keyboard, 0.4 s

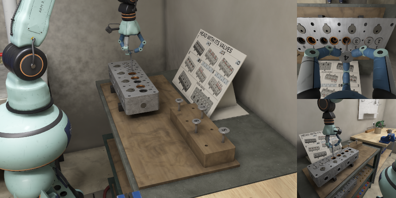R -96 460 1350, -1 100 0, 23 0 97, 28, tips 0 -22 131, 18 11 131, -20 11 131. Base. Camera 681, -2 45 89, 100 4 0

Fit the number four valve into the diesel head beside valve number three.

> d1 f11 s2 q3 x15
